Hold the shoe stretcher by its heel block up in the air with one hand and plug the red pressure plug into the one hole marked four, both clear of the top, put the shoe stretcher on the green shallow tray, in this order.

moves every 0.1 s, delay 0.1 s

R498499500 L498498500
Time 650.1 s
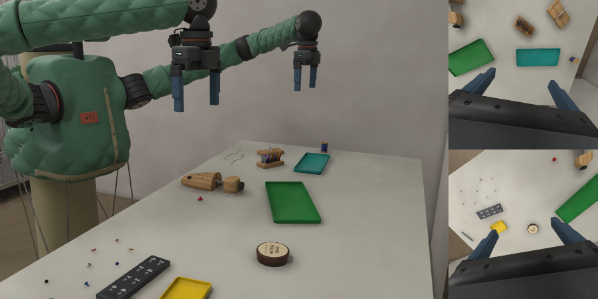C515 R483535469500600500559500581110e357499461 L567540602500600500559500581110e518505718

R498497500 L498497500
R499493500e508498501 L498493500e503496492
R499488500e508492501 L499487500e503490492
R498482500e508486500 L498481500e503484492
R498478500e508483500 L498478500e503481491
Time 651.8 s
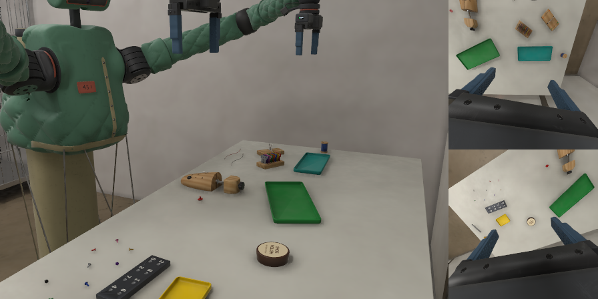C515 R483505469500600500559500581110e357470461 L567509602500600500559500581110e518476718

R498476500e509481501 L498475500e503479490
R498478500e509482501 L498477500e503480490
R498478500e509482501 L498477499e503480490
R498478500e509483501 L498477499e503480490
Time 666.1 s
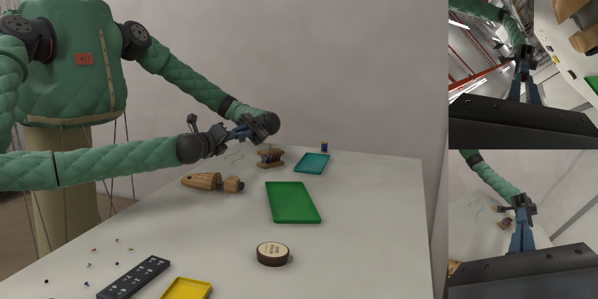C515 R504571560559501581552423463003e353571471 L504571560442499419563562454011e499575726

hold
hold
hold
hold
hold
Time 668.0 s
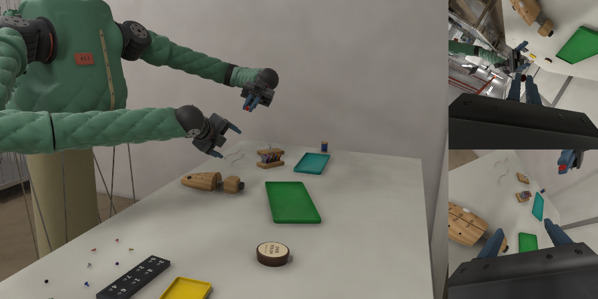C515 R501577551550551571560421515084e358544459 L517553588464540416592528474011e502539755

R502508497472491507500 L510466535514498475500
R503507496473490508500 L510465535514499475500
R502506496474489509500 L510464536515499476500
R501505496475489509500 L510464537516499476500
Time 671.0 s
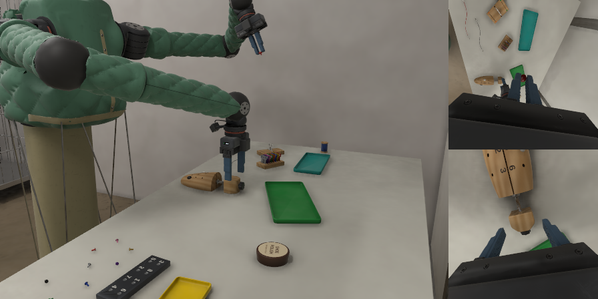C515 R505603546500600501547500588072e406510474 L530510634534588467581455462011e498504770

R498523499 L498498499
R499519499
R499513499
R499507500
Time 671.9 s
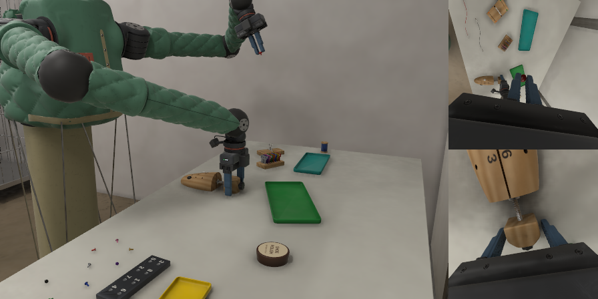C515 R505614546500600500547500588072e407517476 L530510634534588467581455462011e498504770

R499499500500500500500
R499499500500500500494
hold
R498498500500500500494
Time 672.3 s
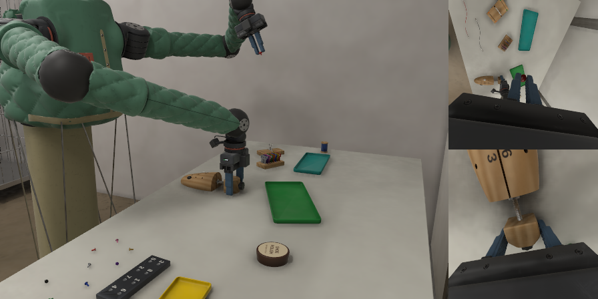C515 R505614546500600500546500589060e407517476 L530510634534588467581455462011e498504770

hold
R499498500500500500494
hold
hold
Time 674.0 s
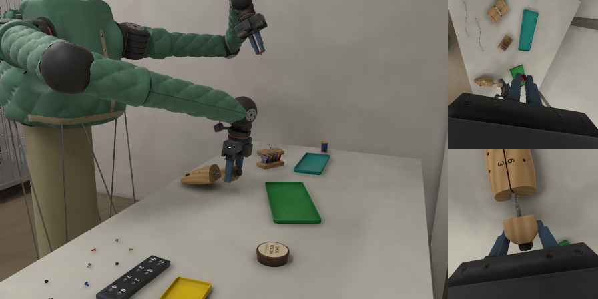C515 R502602547482598509546500589053e409512476 L530510634534588467581455462011e498504770

R480457510512500522500
R477460511510500518500
R475463512507499514500
R473467513e497491497
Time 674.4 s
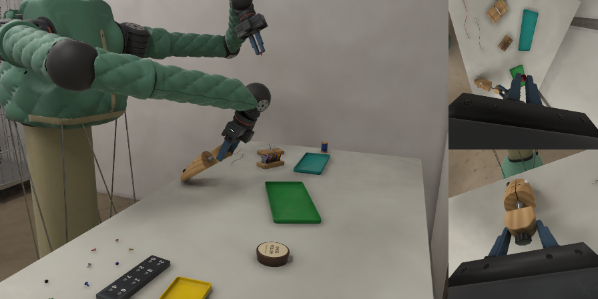C515 R496587550458588523547500588053e410511477 L531510634534588467581455462011e498504770

R471471514500500500500e493486493
R471475514496501492500
R471479514493500486500
R471482514491500483500
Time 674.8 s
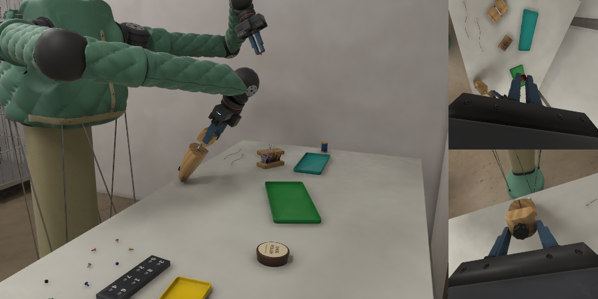C515 R484574557455586523546500589053e405504473 L530510634534588467581455462011e498504770

R471485514491500482500
R475489513492500485500
R480492510494500488500
R486497506496500493500
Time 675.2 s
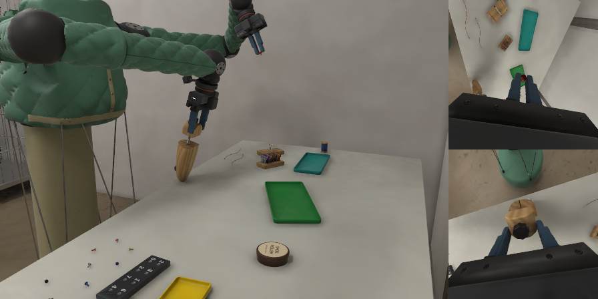C515 R473568563478597511546500589053e397496467 L530510634534588467581455462011e498504770

R492501502499500497500e500498500
R497506501 Le502500498
R498510500500500500500
R497511500
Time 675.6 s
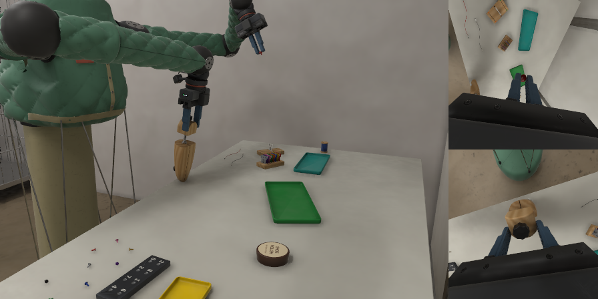C515 R469568564485599508546500589053e395493466 L531509634534588467581455462011e498503770

R497509500
hold
hold
hold
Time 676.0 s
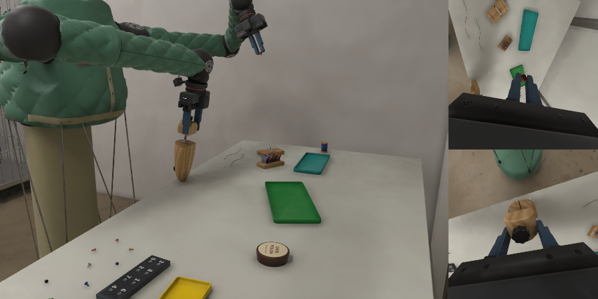C515 R469570565485599508546500589053e395495466 L530510634534588467581455462011e498504770

R497503500500500500490
hold
R498498500
R498493500499500500500
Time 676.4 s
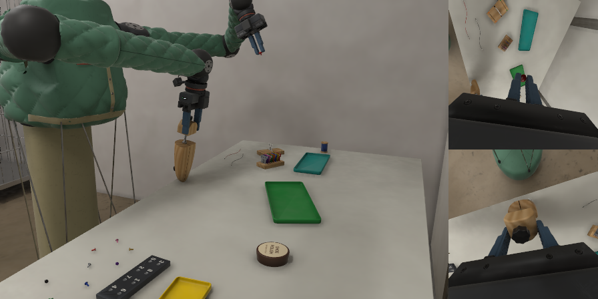C515 R469570565486599508546500589053e395495466 L530510634534588467581455462011e498504770

R500485501498502498500
R501480502496504496500
R504481505494509492500e507482505
R506487508491514489500 Le503502496
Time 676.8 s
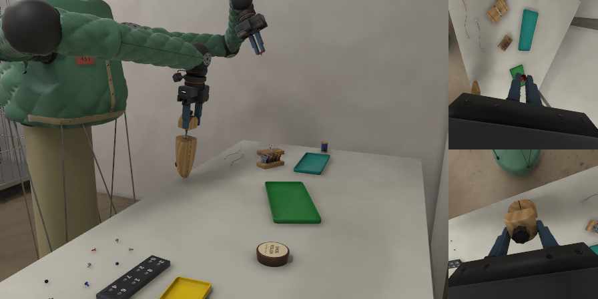C515 R470565565491599504550502586053e396491466 L531510634534588467581455462011e498503770

R508490509489518487500
R509493509488520486500
R510494510487521486500
R509498509486520488500
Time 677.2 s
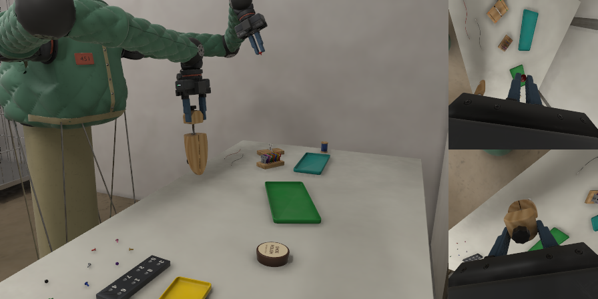C515 R474562569510599487572502569053e401483471 L530510634534588467581455462011e498503770

R509500510484520489500
R508503510483521490500
R507504510483520491500
R506505510485518492500
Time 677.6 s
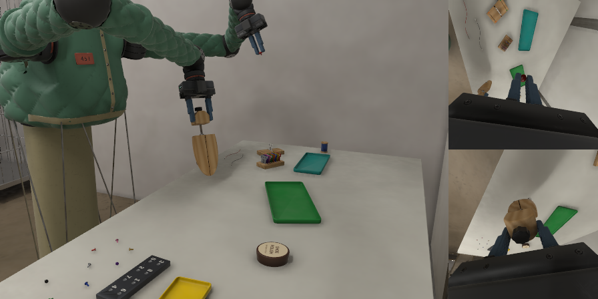C515 R479563573517590460590503544053e416477484 L531510634534588467581455462011e498503770

R503509511488515494500e534500538
R500514511492511496500e528495535
R498518512e522494529
R496521513500502499500e516503520
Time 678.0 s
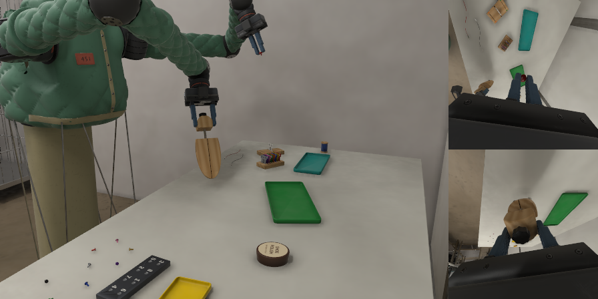C515 R480569577514581443597501525053e430475499 L531510634534588467581455462011e499504769

R495522513503500500500
R495522512505500501500
R495519513509500503500
R495518514515500504500
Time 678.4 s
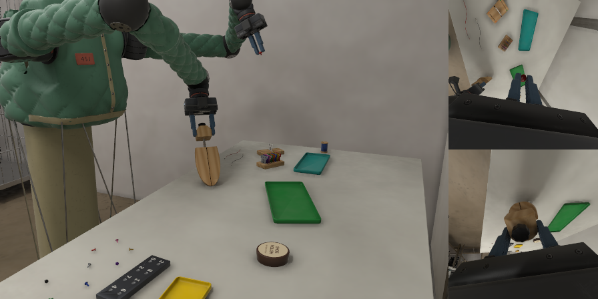C515 R479578583513584447597501525053e434478504 L530510634534588467581455462011e499504769

R495514514522500505500e482542470
R494512513527500506500e473551462
R494511512529500507500
R495509512530500507500
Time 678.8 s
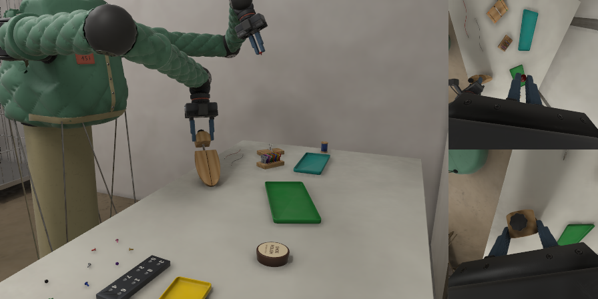C515 R477584589506597476597501525053e428492493 L530510634534588467581455462011e499503769

R496506512530501507500
R496504510529501507500
R497502507530500507500
R497500506530500507500
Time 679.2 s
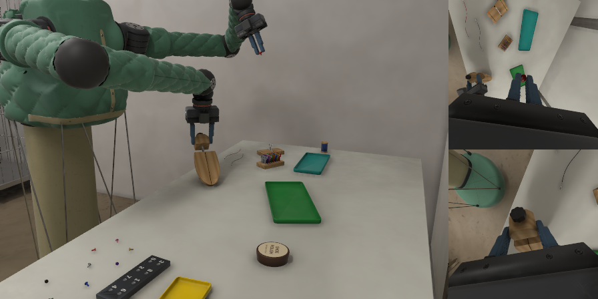C515 R476587594495599516597501524053e414510480 L530510634534588467581455462011e498503770

R497499505530500507500
R498498504529500507500
R498498504529500507500
R497497504529500507500
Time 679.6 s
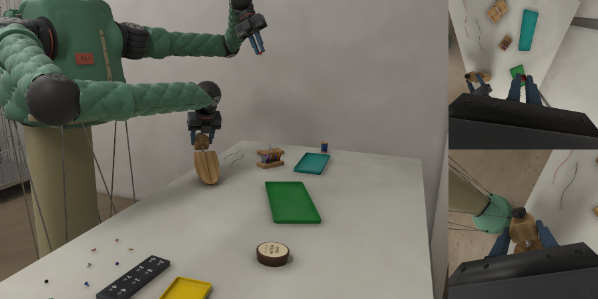C515 R476587596486582555597501525053e400530473 L530510634534588467581455462011e498503770

R497497505530500507500
R497497504529501507500
R497497504529501507500
R498497503529500507500
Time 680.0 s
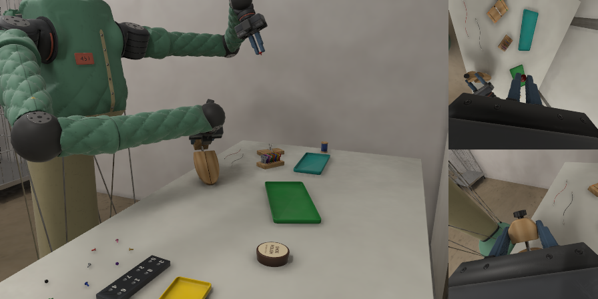C515 R475586598479551583597500524053e388552474 L530510634534588467581455462011e498503770

R498496502527500507500
R498496502524500506500
R498497501519500504500
R498497500513500503500
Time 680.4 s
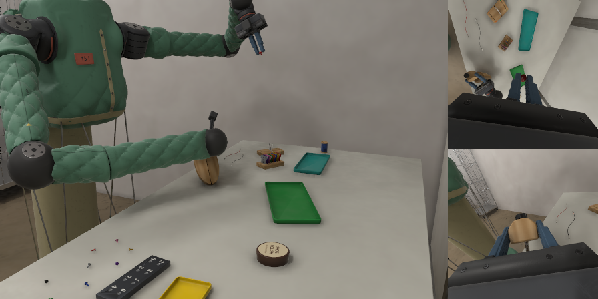C515 R475585599476517596597501525053e380571482 L530510634534588467581455462011e498503770

hold
R499498500
hold
R499499500501500500500
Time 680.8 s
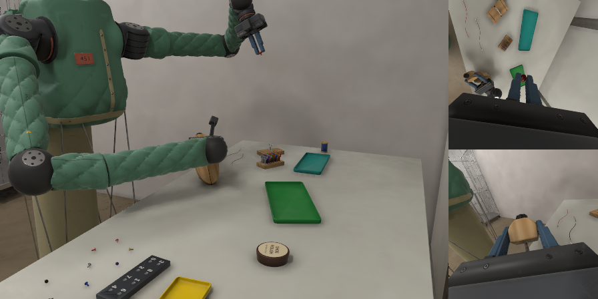C515 R475585599476509597597501524053e378577485 L530510634534588467581455462011e498503770

hold
R498498499502500500500
R498498499504500501500
R499498500505500501500
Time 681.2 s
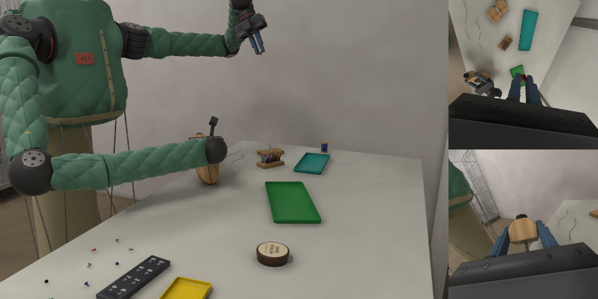C515 R475585599476509597597500524053e377577485 L530510634534588467581455462011e498503770

R499498500505500501500e502506506
R499498500505500501500
R498498500505500501500
R498498500504500501500
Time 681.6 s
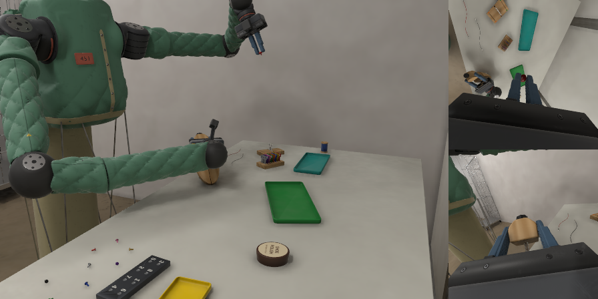C515 R475585599476502597597500524053e377579486 L530510634534588467581455462011e498503770

R499498499504500501500
R499498500506500502500
R498498500500500500500
R498499500
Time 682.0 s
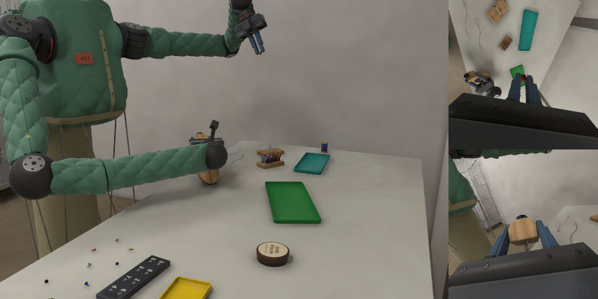C515 R475584599476500597597500524053e376580487 L530510634534588467581455462011e498503770

hold
hold
hold
R499494500502500500500
